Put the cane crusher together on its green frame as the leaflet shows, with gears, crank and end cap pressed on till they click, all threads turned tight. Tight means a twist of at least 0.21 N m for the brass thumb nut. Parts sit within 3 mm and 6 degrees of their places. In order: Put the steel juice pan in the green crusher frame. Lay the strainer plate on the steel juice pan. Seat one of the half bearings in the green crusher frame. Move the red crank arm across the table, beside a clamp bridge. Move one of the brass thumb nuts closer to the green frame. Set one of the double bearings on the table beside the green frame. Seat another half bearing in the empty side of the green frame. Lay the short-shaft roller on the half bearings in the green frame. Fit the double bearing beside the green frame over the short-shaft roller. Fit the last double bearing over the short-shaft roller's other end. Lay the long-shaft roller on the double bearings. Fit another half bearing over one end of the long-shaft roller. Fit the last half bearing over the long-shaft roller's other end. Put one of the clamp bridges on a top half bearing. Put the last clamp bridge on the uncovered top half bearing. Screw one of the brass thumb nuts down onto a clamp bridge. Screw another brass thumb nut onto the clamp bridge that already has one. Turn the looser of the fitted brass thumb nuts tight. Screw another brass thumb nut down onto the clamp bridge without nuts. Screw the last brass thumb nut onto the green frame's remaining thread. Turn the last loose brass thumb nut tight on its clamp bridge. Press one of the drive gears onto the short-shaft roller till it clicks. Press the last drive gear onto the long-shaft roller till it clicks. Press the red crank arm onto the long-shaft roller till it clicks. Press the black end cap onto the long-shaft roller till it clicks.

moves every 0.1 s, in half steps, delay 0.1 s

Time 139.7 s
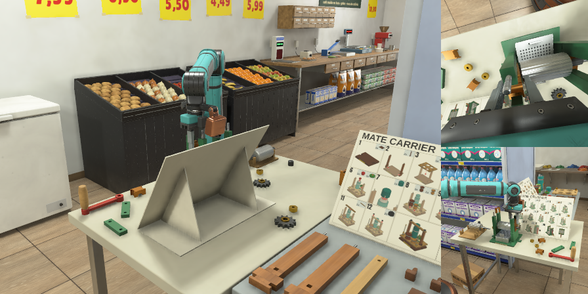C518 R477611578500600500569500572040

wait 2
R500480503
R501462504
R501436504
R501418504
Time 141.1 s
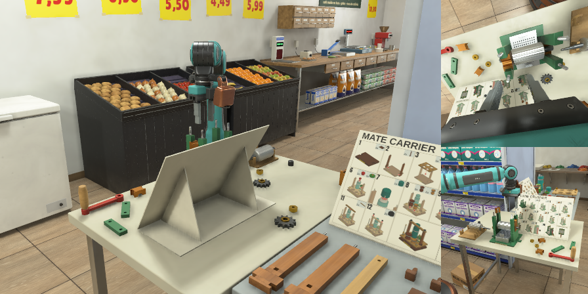C518 R487586577500600496571503571052

R651492498487508499500
R654494496487508496500
R656498496487506496500
R657498495486506495500
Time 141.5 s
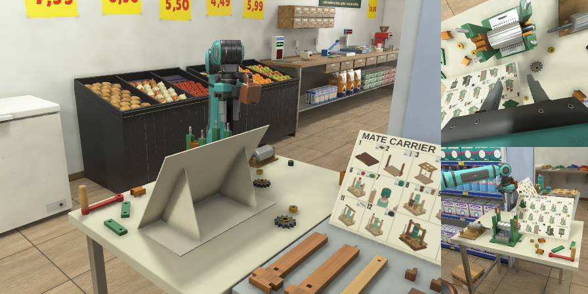C518 R510585576500599490574507567052

R657498496487506494500
R658500496487508494500
R658502495488508492500
R659506496488508492500
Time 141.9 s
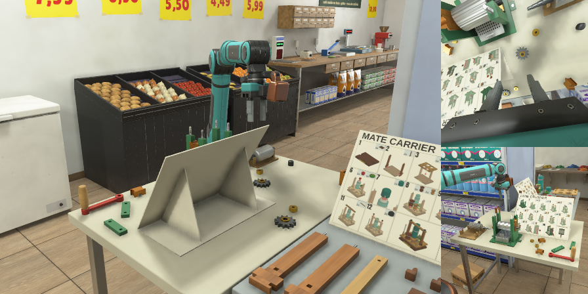C518 R534585575502599483576510564052

R657512495488506490500
R656520497488506490500
R652534498489506489500
R648548495489506489500
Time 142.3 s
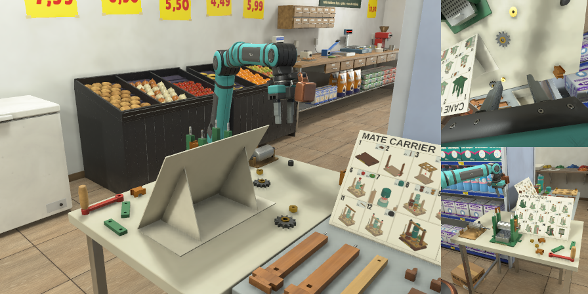C518 R555587574504597478579510561052

R642564495490506487500
R636576494489506487500
R631584496491506486500
R627588497490506486500
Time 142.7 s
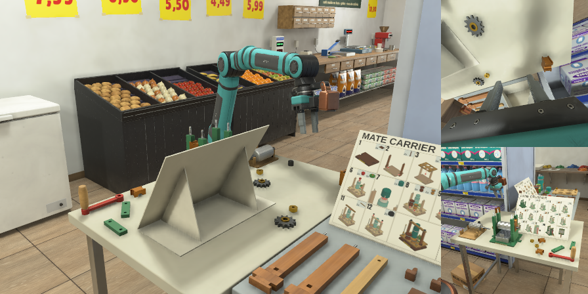C518 R580597573510595471582509557052

R624594496491506484500
R623594496491506484500
R619594497494506484500
R614590497494504484500
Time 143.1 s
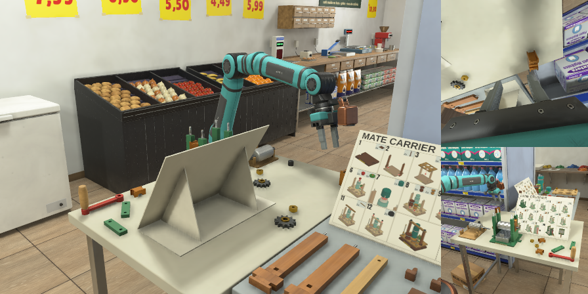C518 R600611573516593467584505554052

R594576498494504487500
R569554498495502490500
R540530499
R516514500
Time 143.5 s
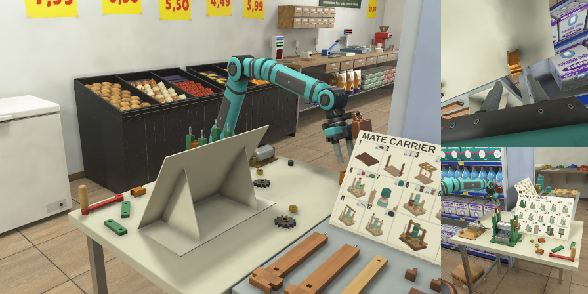C518 R613622572520591464585502552052

hold
R499500502501500498500
hold
hold
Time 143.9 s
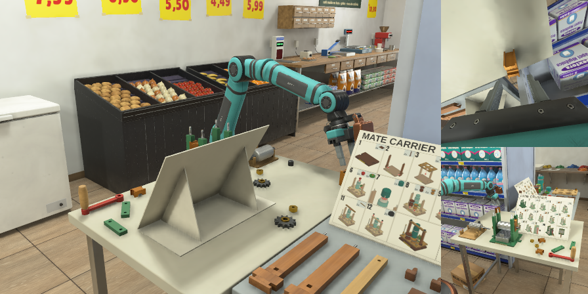C518 R616624572522591464585500552052

R497512501
R496530500
R494550499
R496560500
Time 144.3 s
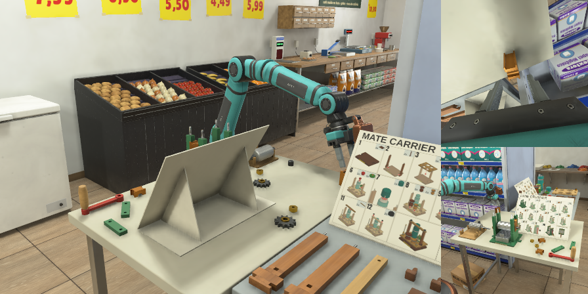C518 R615627572522591464585500552052

R497556501
R497542501
R497524501
hold
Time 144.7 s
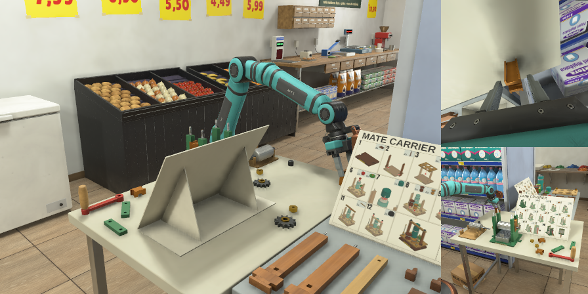C518 R615635572522591464585500552052

hold
R499498502500500500460
R499498502500500500460
R499498502500500500460
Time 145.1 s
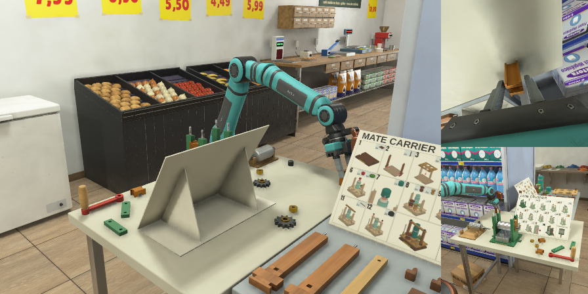C518 R615636572522591464585500552031

R499498502500500500490
R499496502500500500490
R499488502500500500490
R499476502
R499454502
R496436502
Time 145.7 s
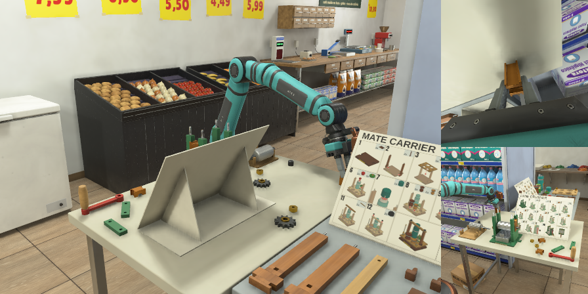C518 R615636572522591464585500552029

R496432502498500499500
R496442502
R499462502
R499478502
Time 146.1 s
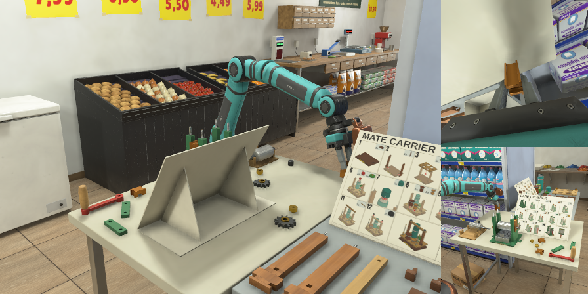C518 R615627572522591464585500552029

hold
hold
hold
hold
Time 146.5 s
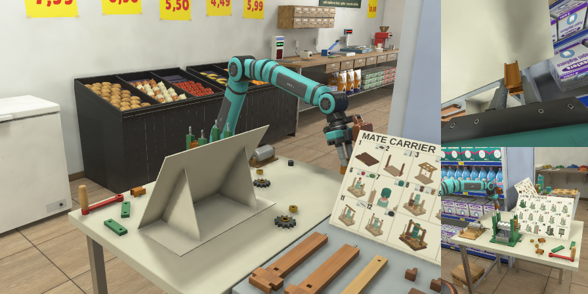C518 R615625572522591464585500552029

hold
R497494501
R496494500
hold
R496494500
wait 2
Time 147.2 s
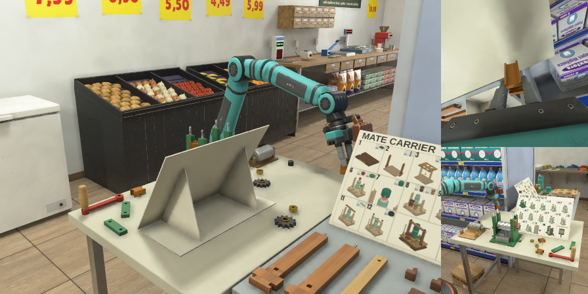C518 R615625572522591464585500552029

R488482504
R474466508
R451436515502498501500
R429410520503496502500
R414390525
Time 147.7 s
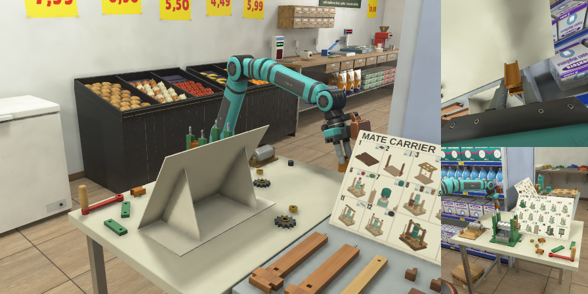C518 R612622572522591464585500552029

R406382526502494504500
R404376529502494504500
R401376529502494504500
R398378529503494502500
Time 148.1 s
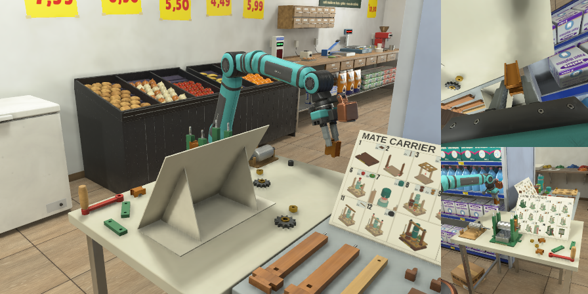C518 R599605576521592466584501554029

R394382530503494502500
R389388532503492499500
R382394533502492501500
R374412536500492500500
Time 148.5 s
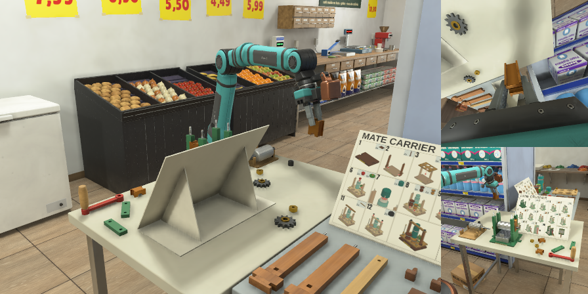C518 R583587580521592469582500557029

R366430539500492500500
R359454540500492500500
R351472541501490498500
R349490542500490500500
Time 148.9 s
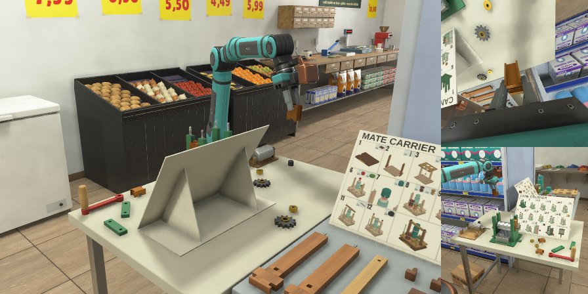C518 R563576586523592470579500561029

R348498543498490499500
R349504542498490499500
R349510543498490499500
R350514542498490499500
